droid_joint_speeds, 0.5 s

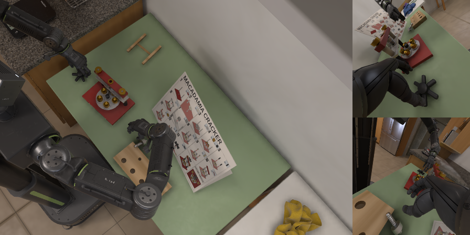R joints 89 71 -114 109 133 -58 -75, 357 -226 105, -25 12 -96, -6 99 14, 27, tips 12 19 104, 20 59 105, 6 59 105, -8 34 56, -18 33 50. L joints 89 68 -123 123 87 -27 -26, 373 185 56, 0 0 -100, -29 96 0, 72, tips 13 3 105, 20 -82 105, 5 -82 105, -8 -34 55, -18 -33 50. Torso joints 738. Base. Camera 155 -612 1550, 25 21 -94, 74 -67 4

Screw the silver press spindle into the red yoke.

[-0.05, 0.03, -0.11, -0.15, 0.13, 0.08, 0.10, 0.67, 0.000, 0.000, 0.000, 0.000, 0.000, 0.000, 0.000, 0.000, 0.000, 0.000, 0.000, 0.000, 0.000, 0.000, 0.000, -0.01, -0.01, 0.00, -0.01, 0.00, 0.01, 0.00, 0.12, 0.000, 0.000, 0.000, 0.000, 0.000, 0.000, 0.000, 0.000, 0.000, 0.000, 0.000, 0.000, 0.000, 0.000, 0.000, 0.002, 0.000, 0.000, 0.000]
